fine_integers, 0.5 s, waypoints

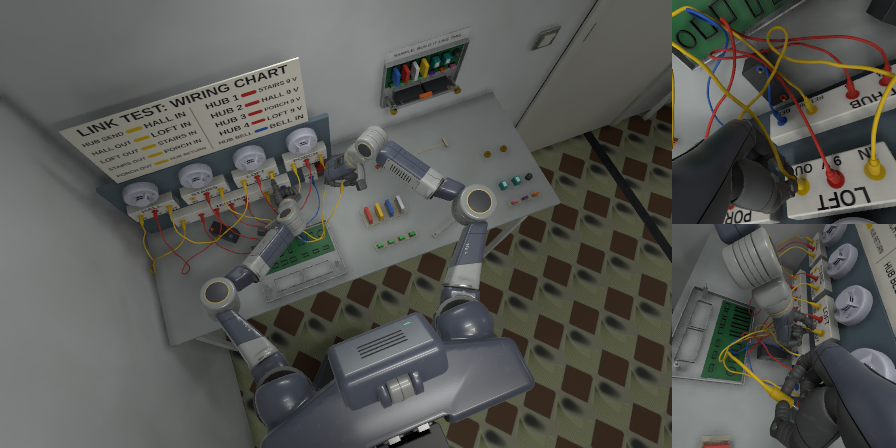R 596 -119 317, -7 -15 -99, 41 89 -17, 1, tips 17 35 106, 19 56 108, 6 45 63, -10 43 56, -22 42 51. L 732 71 214, 99 10 -6, 3 26 97, 0, tips 15 -37 124, 17 -54 126, 7 -44 66, -9 -40 58, -21 -40 53. Base. Camera 61 72 1474, 34 -10 -93, -36 -93 -3
59572,-11896,31748,-6668,-30187,2580,93,1725,3452,10596,1862,5589,10796,647,4500,6272,-1001,4340,5562,-2187,4166,5101,73192,7145,21350,9915,14308,10748,0,1502,-3672,12443,1687,-5372,12599,673,-4415,6609,-947,-4046,5834,-2111,-4007,5311,0,0,0

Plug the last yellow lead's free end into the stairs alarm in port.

59559,-11894,31758,-6666,-30187,2588,0,1779,3928,10316,1961,5080,10473,650,4425,6348,-1014,4368,5539,-2118,4080,5189,73608,7209,21387,9916,14305,10751,0,1578,-4601,12161,1812,-4432,12260,674,-4517,6304,-1045,-4201,5682,-2110,-4119,5151,-1,-7,-1
